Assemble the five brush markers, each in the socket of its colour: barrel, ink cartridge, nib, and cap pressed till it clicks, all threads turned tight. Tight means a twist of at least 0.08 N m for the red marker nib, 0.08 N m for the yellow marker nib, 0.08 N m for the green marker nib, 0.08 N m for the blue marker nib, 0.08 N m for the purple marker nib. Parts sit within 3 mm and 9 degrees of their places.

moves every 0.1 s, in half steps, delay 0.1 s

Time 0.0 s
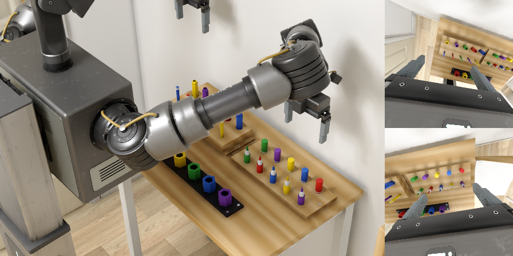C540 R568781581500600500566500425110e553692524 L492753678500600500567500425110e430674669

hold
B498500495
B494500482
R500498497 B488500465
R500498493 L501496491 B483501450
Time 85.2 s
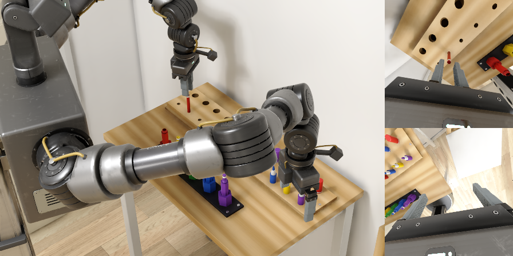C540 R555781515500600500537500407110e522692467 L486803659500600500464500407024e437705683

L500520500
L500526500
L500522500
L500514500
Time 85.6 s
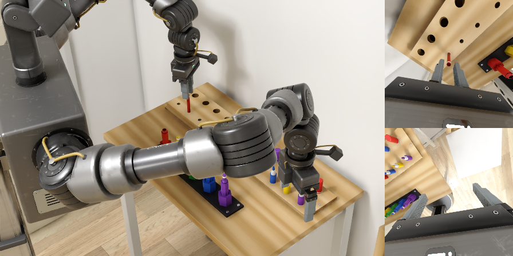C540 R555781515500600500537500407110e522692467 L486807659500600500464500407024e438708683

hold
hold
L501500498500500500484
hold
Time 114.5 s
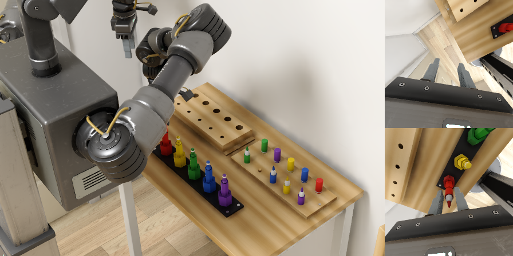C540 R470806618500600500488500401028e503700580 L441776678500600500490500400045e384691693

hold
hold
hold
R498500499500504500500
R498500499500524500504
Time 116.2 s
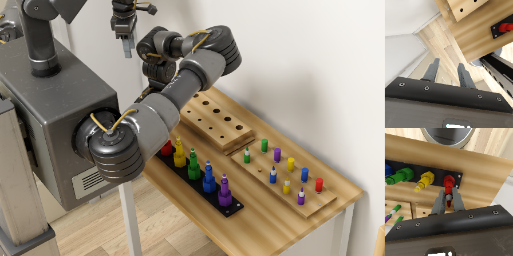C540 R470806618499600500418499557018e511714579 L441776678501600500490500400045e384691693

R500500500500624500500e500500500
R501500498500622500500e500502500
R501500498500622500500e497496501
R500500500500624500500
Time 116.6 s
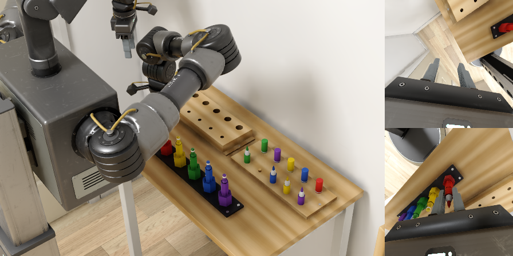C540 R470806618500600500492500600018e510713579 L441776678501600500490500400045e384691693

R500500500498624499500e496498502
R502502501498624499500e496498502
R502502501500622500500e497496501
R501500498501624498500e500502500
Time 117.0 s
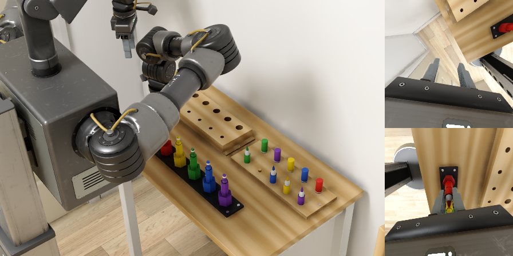C540 R470806618500600499572501570018e510713579 L441776678501600500490500400045e384691693

R501500498500620500500
R503502499500600500500e505516499
R502502501500574500510
R500500500500540500500
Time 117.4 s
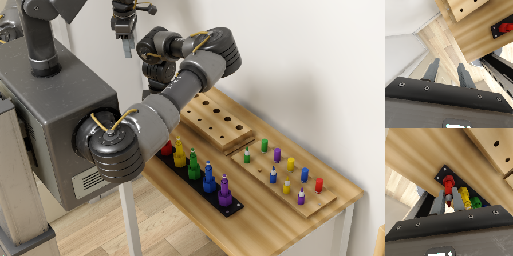C540 R470806618499600500600501495018e511715579 L441776678501600500490500400045e384691693

hold
hold
hold
hold
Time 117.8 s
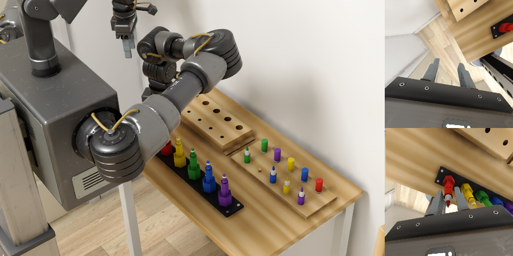C540 R470806618499600500597501478028e511716579 L441776678500600500490500400045e384691693

hold
R500500500500476500500
R501500498500448500500
R501500498501414498500
R500500500501392498500e489470503
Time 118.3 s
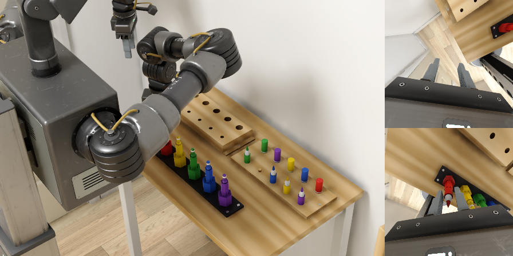C540 R470806618499600500600501495028e511715579 L441776678500600500490500400045e384691693

R500500500500378500500
R500500500500376500500
R500500500500378500500
R500498500500376500500e487468502
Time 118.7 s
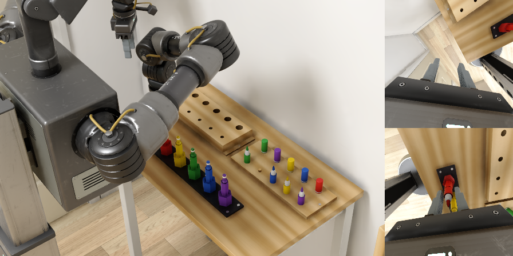C540 R470807618500600500572500569028e509710579 L441776678501600500490500400045e384691693

R500500500500376500500
R500500500500376500500e482466503
R498500499500376500500
R500498500502376501500e491480499
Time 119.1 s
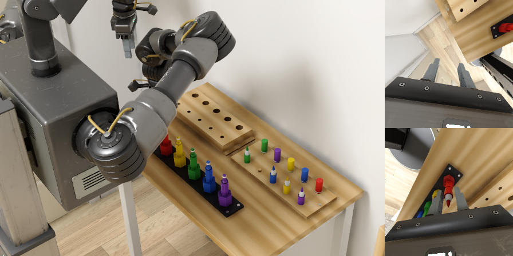C540 R470807618500600499493501600028e505704580 L441776678500600500490500400045e384691693

R500498500502374501500e496492500
R501500498500376500500e503504499
R501500498500376500500
R500500500500374500500e503504499
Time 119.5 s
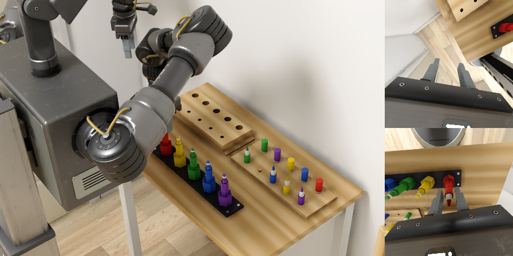C540 R470806618500600500419500559028e504701580 L441776678500600500490500400045e384691693

R500500500500374500500
R500500500500376500500e503502499
R501500498502376501500
R500500500502376501500e503502499
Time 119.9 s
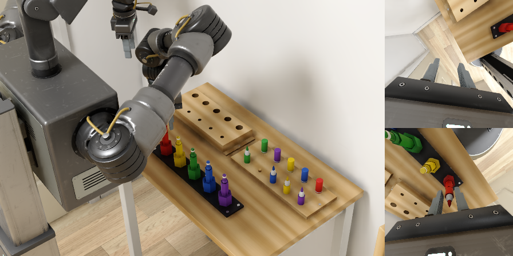C540 R470807618500600499403500474028e504701580 L441776678501600500490500400045e384691693

R500500500500376500500
R500498500500380500500e505506499
R500498500500400500500
R500500500500428500483
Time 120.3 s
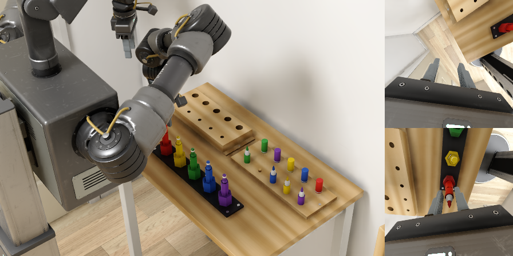C540 R470806618500600500457500410028e504701580 L441776678501600500490500400045e384691693

R501500498500460500500
R498500499
R500500500500498500500
R500500500500504500500
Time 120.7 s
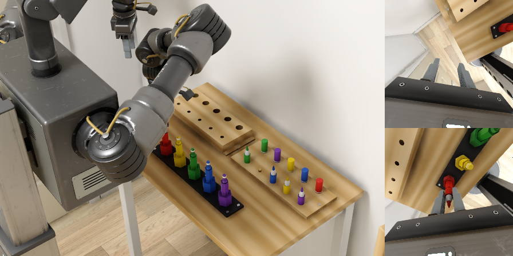C540 R470806618500600500490500400018e503700580 L441776678500600500490500400045e384691693

R500500500500524500500
R500500500500552500500
R500500500500584500500
R500500500500608500500
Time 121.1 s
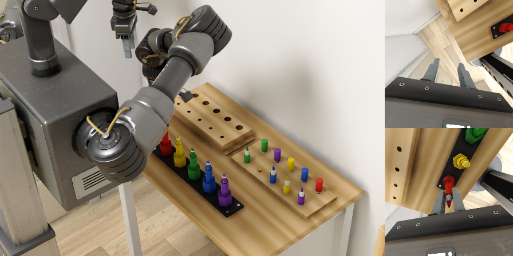C540 R470806618500600499473499404018e504702580 L441776678501600500490500400045e384691693

R500500500500620500500
R500500500501622498500
R500500500501624498500
R502500501500624500500
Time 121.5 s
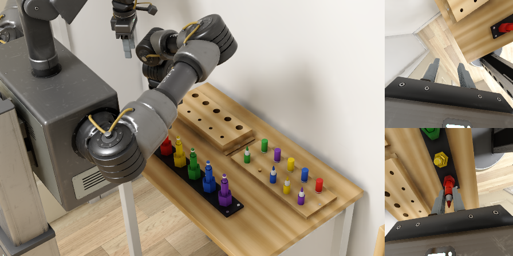C540 R470806618500600499412500453018e508708580 L441776678500600500490500400045e384691693

R502500501500624500500
R502500501500624500500e508522498
R502502501501624498500e500500500
R502502501501622498500
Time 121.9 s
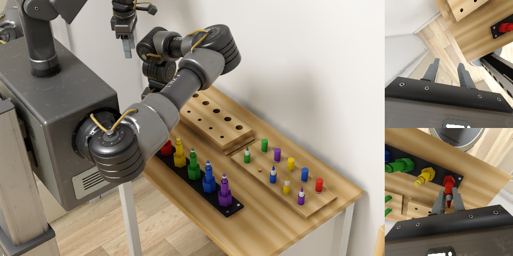C540 R470806618499600499408500538018e510714579 L441776678501600500490500400045e384691693

R500500500499624497500e496496502
R500500500500624500500e500500500
R501500498500624500500e500500500
R501500498500622500500e500500500
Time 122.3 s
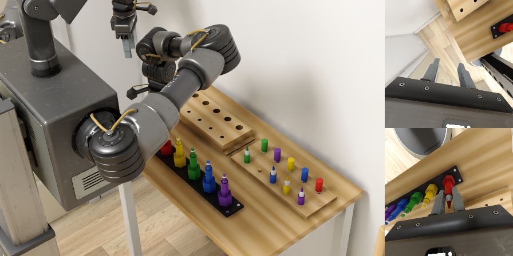C540 R470807618500600500471500596018e510714579 L441776678501600500490500400045e384691693

R500500500500622500500e500502500
R500500500500624500500e497496501
R502500501500626500500
R503500499500626500500e500498500
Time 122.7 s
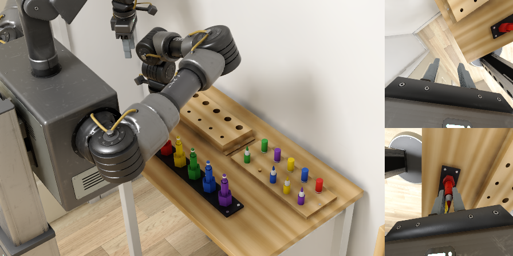C540 R469807618500600500554500584018e510714579 L441776678500600500490500400045e384691693

R502500501500626500500e500498500
R502500501500622500500
R501500503500602500500e503506499
R502500501500574500514e497490501
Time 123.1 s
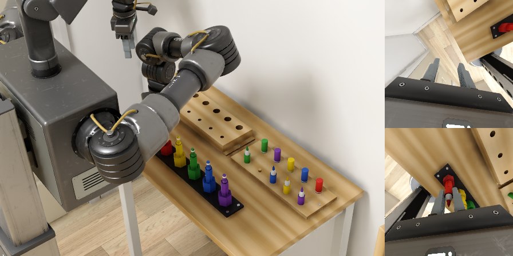C540 R470807618500600500599500513019e510715579 L441776678501600500490500400045e384691693

R503500499500542500500
R503500499
hold
hold
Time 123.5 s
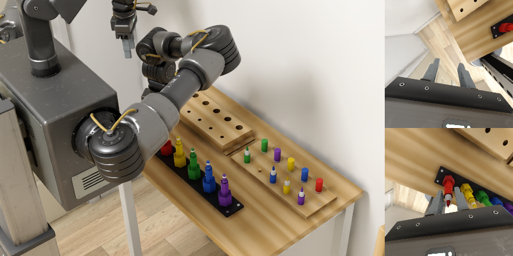C540 R470807618500600500597500478033e510714579 L441776678501600500490500400045e384691693

hold
R498490499500494500500
R498474499500486500500
R500442500500470500500
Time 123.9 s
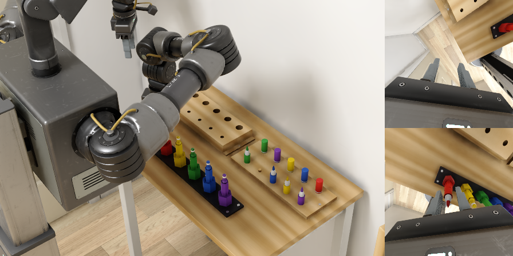C540 R470806618500600500598500479033e510713579 L441776678500600500490500400045e384691693

R501416498500454500500
R508414495500444500500e499422478
R516430489500440500500
R545460476500440500500
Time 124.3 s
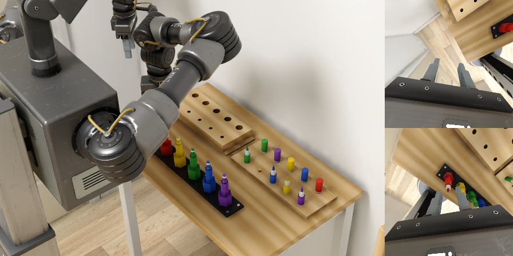C540 R470792618500600500600500508033e510701576 L441776678500600500490500400045e384691693

R573484460500440500500
R594498450500440500500
R602500445498440499500
R602500445498440499500e556480427
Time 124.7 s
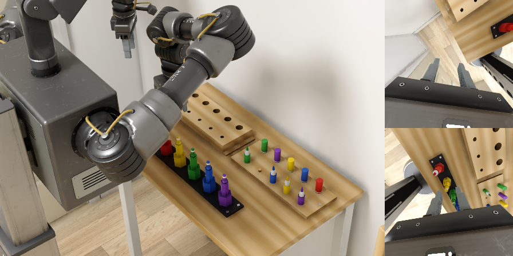C540 R484787611500600500587500549033e519695566 L441776678501600500490500400045e384691693

R599498446500440500500
R599498446500440500500
R603500443500438500500
R604500444498438499500
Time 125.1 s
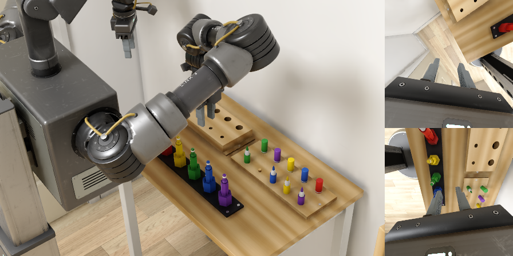C540 R504786600500600500559500581033e531692550 L441776678501600500490500400045e384691693

R602500445498438499500e531488425
R602500445500438500500e526488427
R601502447501440498500
R602518445501438498500
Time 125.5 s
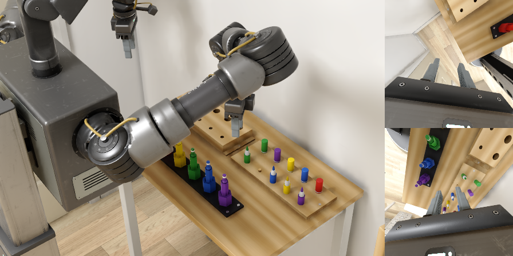C540 R526786588500600500519501598033e538690534 L441776678500600500490500400045e384691693

R602538445500440500500e529530445
R599566446500442500500e534558453
R588588453501446498500e536582461
R570592463499458497500e528580477
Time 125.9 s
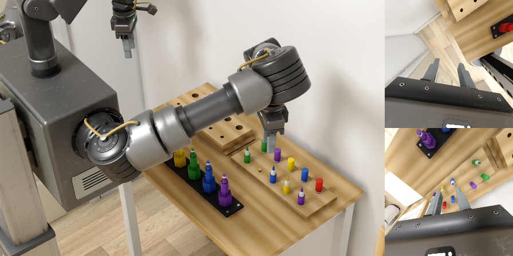C540 R546794577499600500477500597033e544696522 L441776678501600500490500400045e384691693

R549580474499470497500
R524552487
R507524497501494498500
hold
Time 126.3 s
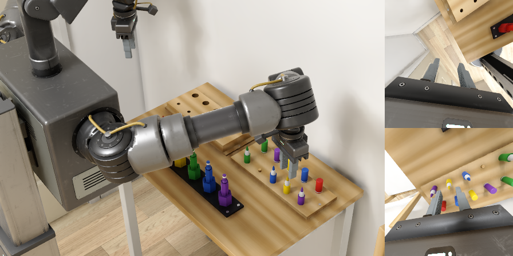C540 R557810571500600500455500590033e549709519 L442776678500600500490500400045e384691693

R497500501500500500500
hold
hold
hold
R500510500
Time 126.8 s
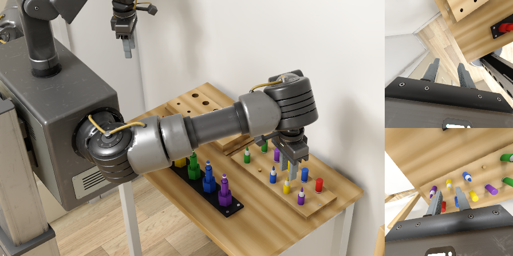C540 R557811571500600500455500589033e549709519 L441776678500600500490500400045e384691693

R498526499
R498552499
R499570502e507560504
R500564500e506558501
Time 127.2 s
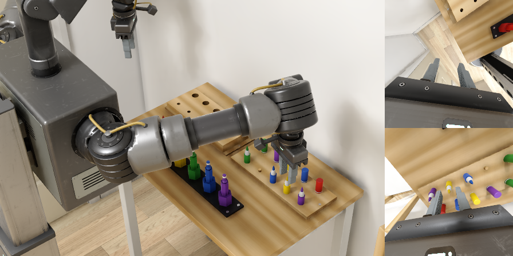C540 R557816571500600500455500589033e549713520 L441776678501600500490500400045e384691693

R501542498500500500478
R500516500
hold
hold
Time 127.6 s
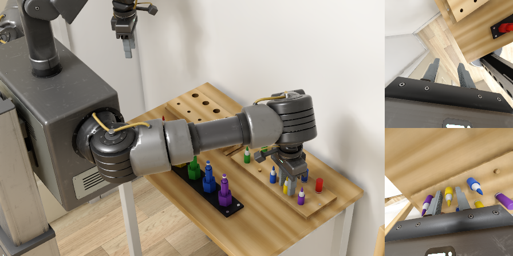C540 R557826571500600500455500589026e550721521 L442776678500600500490500400045e384691693

R500500500
hold
R500498500
R500490500500500500504
R498474499
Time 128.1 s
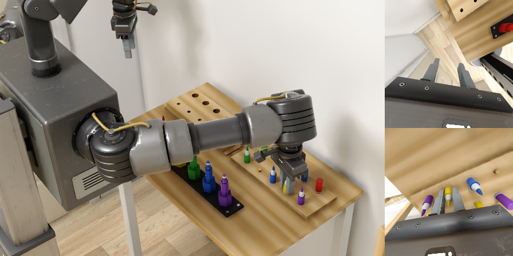C540 R557825571500600500455500589018e550721521 L441776678500600500490500400045e384691693

R495442501500494500500
R488412504500484500500
R466394514500456500500
R442392526500428500500
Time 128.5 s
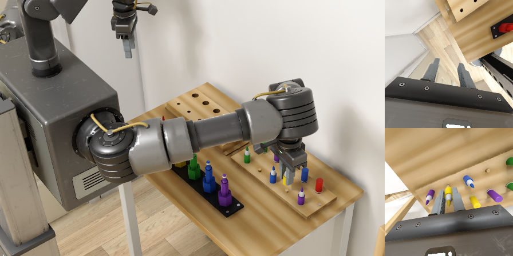C540 R556815571500600500450500587018e549714519 L442776678500600500490500400045e384691693

R425412534499406502500e476422528
R419440537497394501500
R414468537497388501500
R412488537499388502500
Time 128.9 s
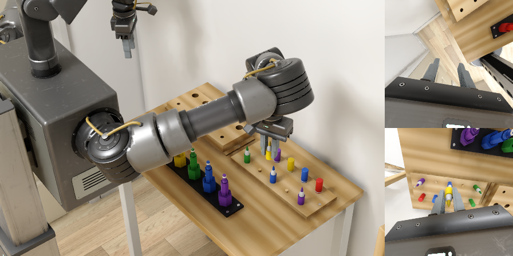C540 R542796578501600500409501542018e545699523 L441776678500600500490500400045e384691693

R414500537501388503500
R416500538502390501500e471480559
R416500538500390500500e466478564
R414500537500390500500e462482566
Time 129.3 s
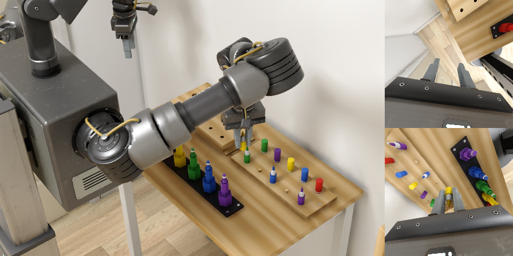C540 R524795585500600500407500464018e540694535 L442776678500600500490500400045e384691693

R412500537499386502500e459484567
R414500537500388500500e458486566
R414500537502390501500e453488565
R416500538502388501500e447488564
